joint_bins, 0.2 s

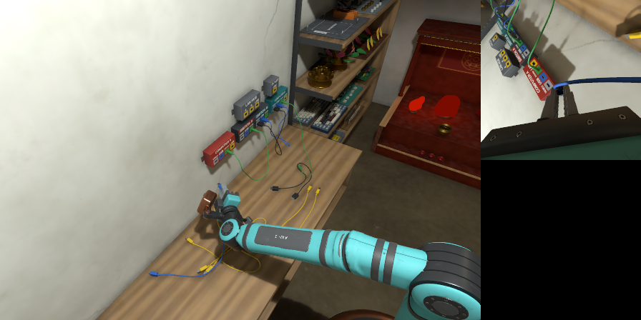R joints -12 0 118 -107 48 61, 786 -5 213, 83 -55 -11, 19 46 -87, 11. Camera 213 449 1037, 52 -51 -68, -73 -68 -6

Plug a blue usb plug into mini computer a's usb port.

140 127 126 112 120 109 1
